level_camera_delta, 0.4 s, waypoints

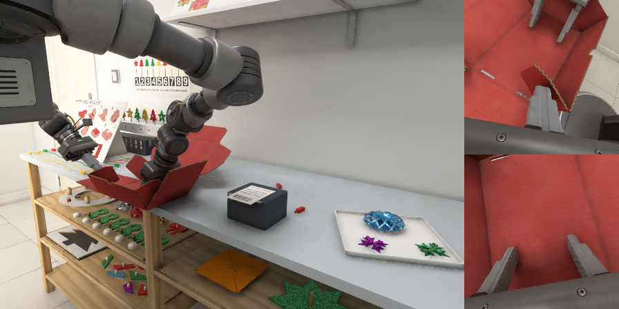R -248 330 908, -41 86 31, 60 0 80, 69. L -431 271 957, 70 68 -21, -29 0 -96, 0. Base. Camera 1149, 0 22 97, 100 -1 0

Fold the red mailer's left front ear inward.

R501508500500501499499 L522507474500500500501 B500500500
